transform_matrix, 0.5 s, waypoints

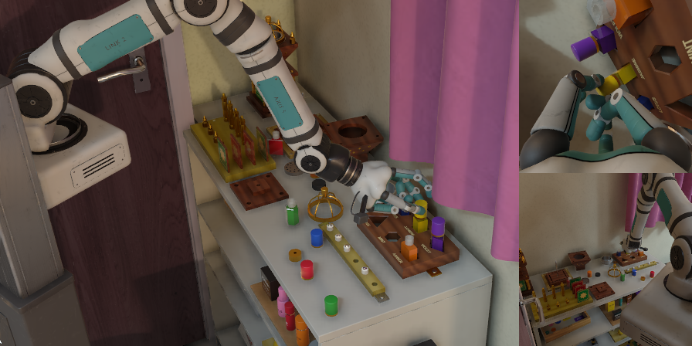R 573 -500 85, 52 -66 -55, 64 72 -26, 20, tips 0 -17 147, -22 7 87, -9 -14 111, -10 17 148, -39 -13 146. Base. Camera -594 -1286 1115, 57 61 -55, 69 -72 -8
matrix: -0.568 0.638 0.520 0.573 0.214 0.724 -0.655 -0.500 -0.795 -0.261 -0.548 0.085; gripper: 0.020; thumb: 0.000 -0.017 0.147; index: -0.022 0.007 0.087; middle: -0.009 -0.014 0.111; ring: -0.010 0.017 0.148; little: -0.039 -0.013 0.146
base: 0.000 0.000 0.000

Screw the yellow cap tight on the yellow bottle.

matrix: -0.444 0.875 0.195 0.576 0.482 0.416 -0.771 -0.499 -0.756 -0.248 -0.606 0.086; gripper: 0.005; thumb: 0.000 -0.013 0.145; index: -0.020 0.007 0.093; middle: -0.012 -0.016 0.105; ring: -0.009 0.002 0.144
